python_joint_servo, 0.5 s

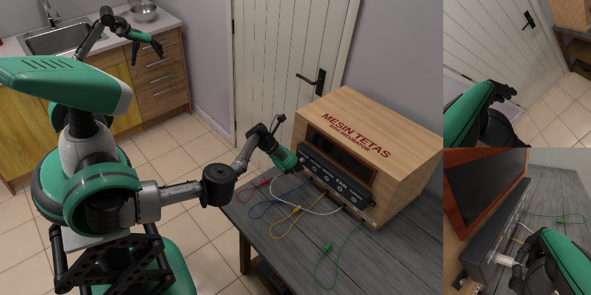R joints 86 7 -94 52 -145 82 -34, 713 -102 100, 52 9 -85, 17 -99 0, 0, tips 17 38 105, 19 53 107, 6 44 69, -10 40 61, -21 40 55. L joints -32 70 85 120 90 -98 10, 345 465 382, 0 0 -100, -100 0 0, 96, tips 15 12 123, 21 -106 124, 4 -106 125, -13 -107 122, -28 -104 102. Torso joints 220. Base. Camera 128 -778 1043, 28 66 -69, 90 -43 -5
right.servo_j([1.493, 0.122, -1.643, 0.901, -2.522, 1.436, -0.599])
right.gripper.move(0.000)
right.move_thumb(0.017, 0.038, 0.105)
right.move_index(0.019, 0.053, 0.107)
right.move_middle(0.006, 0.044, 0.069)
right.move_ring(-0.010, 0.040, 0.061)
right.move_little(-0.021, 0.040, 0.055)
left.servo_j([-0.556, 1.218, 1.486, 2.088, 1.565, -1.708, 0.167])
left.gripper.move(0.096)
left.move_thumb(0.015, 0.012, 0.123)
left.move_index(0.021, -0.106, 0.124)
left.move_middle(0.004, -0.106, 0.125)
left.move_ring(-0.013, -0.107, 0.122)
left.move_little(-0.028, -0.104, 0.102)
torso.move(0.220)
base.move(0.000, 0.000, 0.000)

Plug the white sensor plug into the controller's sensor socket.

right.servo_j([1.490, 0.036, -1.639, 0.738, -2.515, 1.374, -0.649])
right.move_thumb(0.019, 0.054, 0.095)
right.move_index(0.023, 0.037, 0.096)
right.move_middle(0.006, 0.044, 0.064)
right.move_ring(-0.010, 0.041, 0.058)
right.move_little(-0.021, 0.040, 0.051)
left.servo_j([-0.561, 1.225, 1.476, 2.077, 1.561, -1.699, 0.165])
base.move(0.000, 0.000, -0.001)
